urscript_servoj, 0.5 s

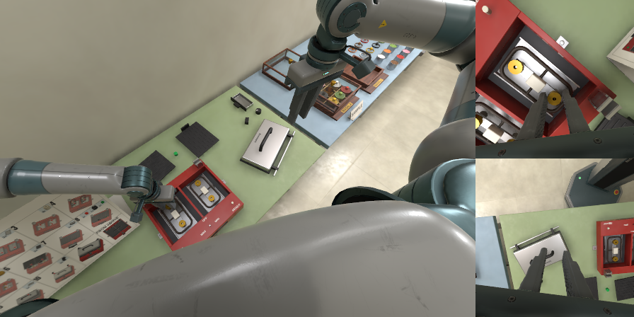R joints 85 64 -73 139 -82 100 64, 406 -298 380, 0 0 -100, -19 98 0, 30. L joints 74 37 -123 125 52 -66 -96, 382 180 55, -1 0 -100, 29 96 0, 30. Torso joints 933. Base. Camera 117 -19 780, 46 -16 -87, -32 -95 0
servoj([1.4794, 1.1207, -1.2721, 2.4214, -1.4342, 1.7378, 1.1176]) # right
rq_move(194) # right
servoj([1.2911, 0.6513, -2.1417, 2.1872, 0.9110, -1.1455, -1.6831]) # left
rq_move(195) # left
set_torso([0.933])
set_base([0.000, 0.000, 0.0000])

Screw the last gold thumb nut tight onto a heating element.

servoj([1.4790, 1.1206, -1.2724, 2.4203, -1.4347, 1.7381, 1.1167]) # right
servoj([1.0740, 0.7313, -1.8608, 2.1924, 0.8793, -1.3203, -0.6524]) # left
set_base([0.000, 0.000, -0.0002])
